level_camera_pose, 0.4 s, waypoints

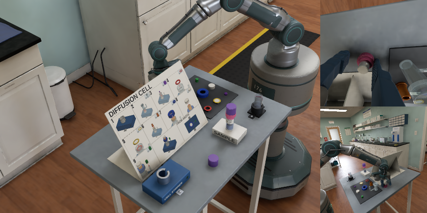R -33 1130 1386, 10 97 -21, 90 0 44, 60. Base. Camera 1146, -3 64 77, 100 5 0
R492783597510597479590500544060 B500500500

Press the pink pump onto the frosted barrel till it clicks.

R492783597510597479590501544020
